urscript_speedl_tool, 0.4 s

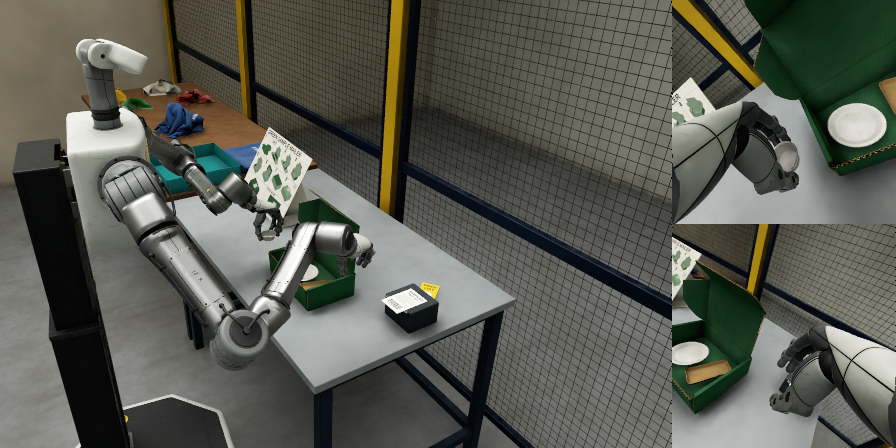R 51 839 1311, -8 95 30, 65 -18 74, 43, tips 14 21 134, 25 80 135, 6 80 135, -12 81 132. L -213 947 1671, 1 100 1, -76 2 -65, 45, tips 13 -18 134, 25 -78 136, 6 -81 135, -11 -76 131. Base. Camera 1063, 1 48 88, 100 -2 0

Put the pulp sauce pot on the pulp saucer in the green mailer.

speedl(in_tool([-0.001, -0.001, 0.000, 0.00, 0.00, 0.00]), a=5) # right
rq_move(150) # right
set_thumb([0.000, 0.000, 0.000]) # right
set_index([0.000, 0.000, 0.000]) # right
set_middle([0.000, 0.000, 0.000]) # right
set_ring([0.000, 0.000, 0.000]) # right
speedl(in_tool([0.239, -0.013, 0.008, 0.01, 0.00, 0.23]), a=5) # left
rq_move(180) # left
set_thumb([0.000, 0.000, 0.000]) # left
set_index([0.000, 0.000, 0.000]) # left
set_middle([0.000, 0.000, 0.000]) # left
set_ring([0.000, 0.000, 0.000]) # left
set_base([0.000, 0.000, 0.000])
